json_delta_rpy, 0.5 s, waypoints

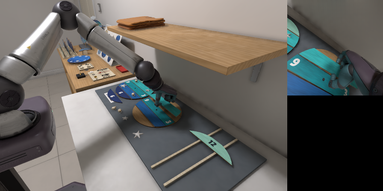R 627 -22 41, 0 0 -100, 100 -3 0, 25, tips 17 20 107, 17 73 108, 6 45 64, -10 43 57, -22 41 52. Base. Camera 224 -547 492, 41 75 -52, 86 -50 -4

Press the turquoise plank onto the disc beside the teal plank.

{"arm": {"position": {"x": 8.4, "y": 9.0, "z": -7.1}, "rotation": {"roll": 0.0, "pitch": 0.0, "yaw": -1.3}, "grip": 0.10, "thumb": {"thumb_x": 0.1, "thumb_y": 5.0, "thumb_z": -2.1}, "index": {"index_x": 0.7, "index_y": -4.9, "index_z": -1.8}, "middle": {"middle_x": 0.0, "middle_y": 0.0, "middle_z": 0.1}, "ring": {"ring_x": 0.6, "ring_y": -0.3, "ring_z": -0.8}, "little": {"little_x": 0.1, "little_y": 0.2, "little_z": -0.1}}, "base": {"forward": 0.1, "left": -0.9, "turn_left": 0.0}}
